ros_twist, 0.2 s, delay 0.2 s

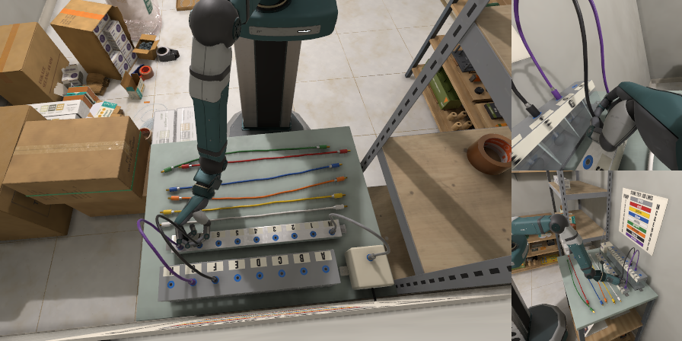R 739 -192 57, 85 32 -42, 36 -93 0, 0, tips 18 37 107, 19 53 109, 6 45 63. Base. Camera 884 -10 827, -44 -3 -90, -1 100 -3

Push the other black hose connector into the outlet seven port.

twist: {linear: {x: -0.006, y: -0.004, z: -0.011}, angular: {x: -0.04, y: 0.17, z: 0.03}}
gripper: {position: 0.000}
thumb: {thumb_x: 0.000, thumb_y: 0.000, thumb_z: 0.000}
index: {index_x: 0.000, index_y: 0.000, index_z: 0.000}
middle: {middle_x: 0.000, middle_y: 0.000, middle_z: 0.000}
cmd_vel: {linear: {x: 0.000, y: 0.000}, angular: {z: 0.00}}
